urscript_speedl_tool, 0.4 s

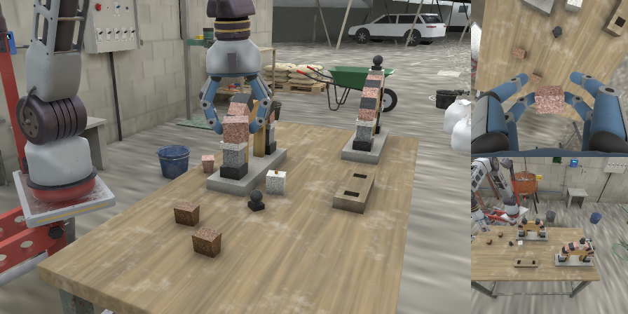R 2 180 660, 4 100 8, 100 -4 -4, 66, tips 18 -41 146, 18 41 146, -18 28 145, -18 -28 146. Base. Camera 423, 0 35 94, 100 0 0

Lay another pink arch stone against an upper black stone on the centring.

speedl(in_tool([0.259, 0.023, -0.086, -0.04, 0.17, 0.38]), a=5)
rq_move(122)
set_thumb([0.000, 0.000, 0.000])
set_index([0.000, 0.000, 0.000])
set_middle([0.000, 0.000, 0.000])
set_ring([0.000, 0.000, 0.000])
set_base([0.000, 0.000, 0.000])
